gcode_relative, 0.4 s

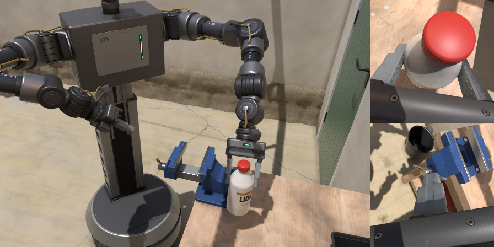R 417 -91 217, 13 73 -67, 69 42 59, 0. L 771 118 190, 54 -45 -71, -64 -77 0, 67. Camera 1294 -352 903, -71 38 -59, 47 88 1

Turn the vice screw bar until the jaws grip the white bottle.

T1 G91 G1 X14.3 Y7.4 Z-51.9 A11.5 B3.6 C-10.0 S0.0
T2 G91 G1 X-62.5 Y-11.0 Z49.7 A0.1 B-0.2 C-2.1 S57.3
